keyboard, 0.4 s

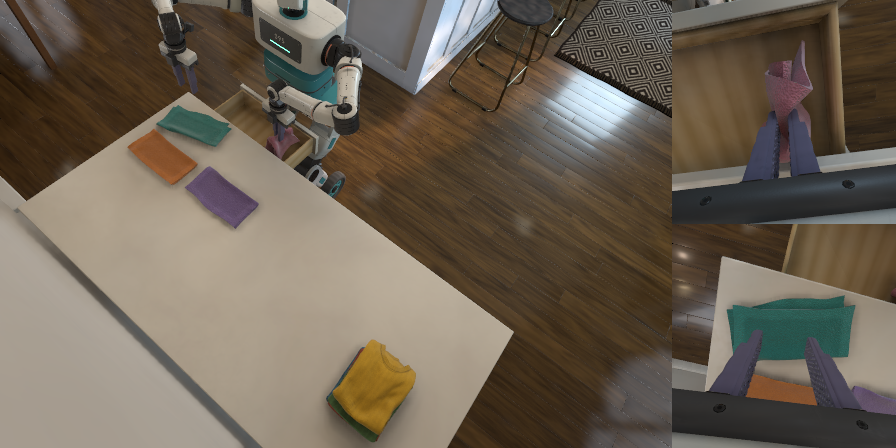R -458 1145 1180, -1 100 0, 84 1 -54, 53. L -120 1318 1107, -2 100 2, 77 3 -64, 11. Base. Camera 2128, 8 88 47, 100 -9 0

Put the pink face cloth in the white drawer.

L> d4 f6 s4 k3 l4 x5
